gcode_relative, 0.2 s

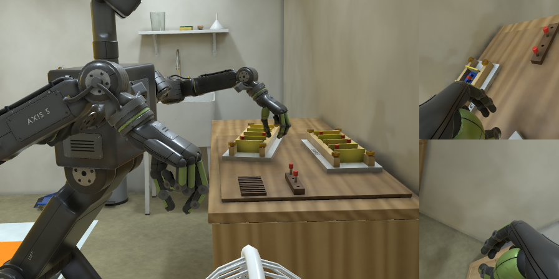R 370 -455 187, 0 0 -100, 100 9 0, 14, tips 15 32 124, 24 61 126, 7 62 125, -10 40 66, -21 39 60. L 385 477 113, 2 1 -100, -97 25 -1, 24, tips 15 -27 125, 24 -66 125, 6 -66 125, -10 -41 66, -21 -39 60. Base. Camera 624 -1144 445, -27 94 -21, 96 27 -3

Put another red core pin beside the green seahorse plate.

T1 G91 G1 X0.3 Y-0.3 Z-0.3
T2 G91 G1 X17.0 Y-42.9 Z0.4 A0.0 B0.0 C0.0 S23.9
